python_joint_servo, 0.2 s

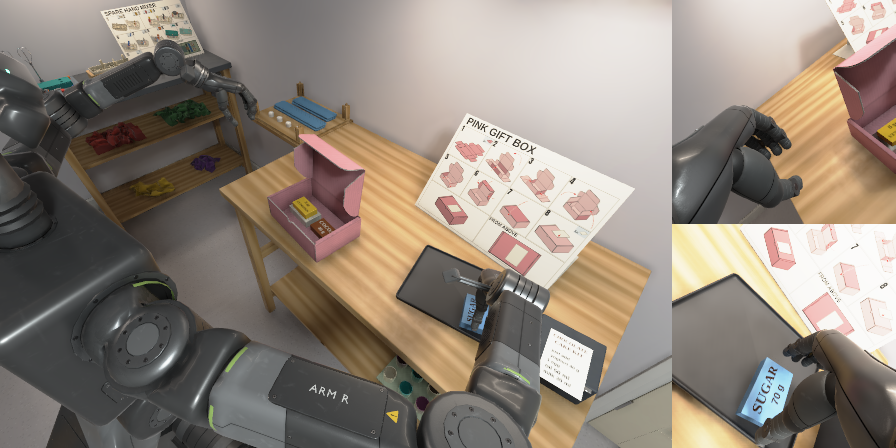R joints 103 77 -118 81 103 -36 -13, 508 -507 875, 0 0 -100, 98 19 0, 93, tips 15 -7 124, 21 100 126, 4 101 125, -12 101 122, -27 100 105. L joints 88 59 -69 92 91 -61 10, 563 253 1067, 6 -22 -97, -89 42 -15, 34, tips 15 -22 125, 21 -72 126, 4 -71 125, -13 -72 122, -28 -74 109. Torso joints 277. Base. Camera 12 -473 1530, 56 41 -72, 58 -81 0
right.servo_j([1.791, 1.336, -2.056, 1.417, 1.799, -0.623, -0.220])
right.gripper.move(0.093)
right.move_thumb(0.015, -0.007, 0.124)
right.move_index(0.021, 0.100, 0.126)
right.move_middle(0.004, 0.101, 0.125)
right.move_ring(-0.012, 0.101, 0.122)
right.move_little(-0.027, 0.100, 0.105)
left.servo_j([1.544, 1.027, -1.199, 1.611, 1.596, -1.061, 0.170])
left.gripper.move(0.034)
left.move_thumb(0.015, -0.022, 0.125)
left.move_index(0.021, -0.072, 0.126)
left.move_middle(0.004, -0.071, 0.125)
left.move_ring(-0.013, -0.072, 0.122)
left.move_little(-0.028, -0.074, 0.109)
torso.move(0.277)
base.move(0.000, 0.000, 0.000)

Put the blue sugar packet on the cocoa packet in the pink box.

right.servo_j([1.737, 1.323, -2.059, 1.405, 1.814, -0.566, -0.234])
left.move_thumb(0.015, -0.022, 0.124)
left.move_index(0.021, -0.072, 0.125)
left.move_middle(0.003, -0.072, 0.125)
left.move_ring(-0.012, -0.071, 0.122)
